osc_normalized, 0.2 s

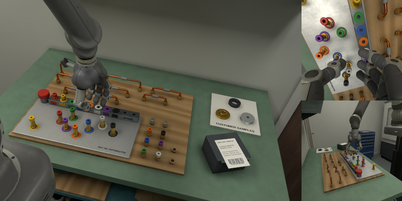R 530 7 115, 8 -1 -100, 97 -24 8, 25, tips 0 -25 176, 30 23 178, 0 23 178, -30 23 178. Base. Camera -120 -318 758, 75 13 -65, 26 -96 9

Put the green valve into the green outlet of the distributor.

[-0.101, -0.289, -0.005, -0.014, -0.005, 0.189, 0.67, 0.000, 0.000, 0.000, 0.000, 0.000, 0.000, 0.000, 0.000, 0.000, 0.000, 0.000, 0.000, 0.000, 0.000, 0.000]
